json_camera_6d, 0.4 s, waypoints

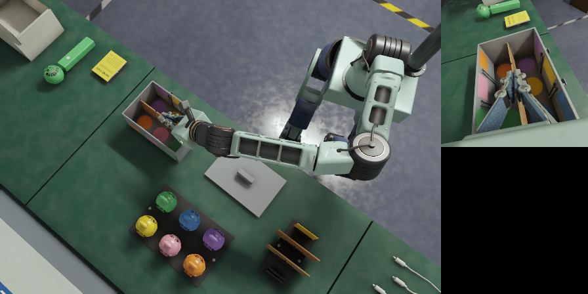R -173 -90 1089, -62 -26 74, 61 -75 25, 2. Base. Camera 1083, 0 -31 -95
{"arm": {"position": [-0.173, -0.090, 1.089], "rotation": [-0.494, -0.607, -0.623, 0.609, -0.753, 0.250], "gripper": 0.002}, "base": [0.000, 0.000, 0.000]}

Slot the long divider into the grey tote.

{"arm": {"position": [-0.173, -0.089, 1.089], "rotation": [-0.497, -0.607, -0.620, 0.609, -0.753, 0.250], "gripper": 0.016}, "base": [0.000, 0.000, 0.000]}
